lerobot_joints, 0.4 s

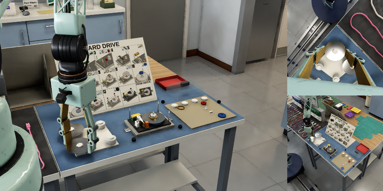R joints -29 55 140 0 -15 18, 447 235 39, 0 0 -100, -20 98 0, 92. Torso joints 288. Base. Camera -110 -517 665, 69 57 -44, 64 -77 0
{"j1.pos": -29.4, "j2.pos": 55.3, "j3.pos": 140.0, "j4.pos": -0.2, "j5.pos": -15.3, "j6.pos": 18.0, "grip.pos": 52, "t1.pos": 287.6, "forward.pos": 0.0, "left.pos": 0.0, "turn_left.pos": 0.0}

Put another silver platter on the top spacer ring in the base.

{"j1.pos": -28.4, "j2.pos": 49.3, "j3.pos": 140.1, "j4.pos": -0.2, "j5.pos": -9.4, "j6.pos": 17.4, "grip.pos": 46, "t1.pos": 287.7, "forward.pos": 0.1, "left.pos": 0.0, "turn_left.pos": 0.0}
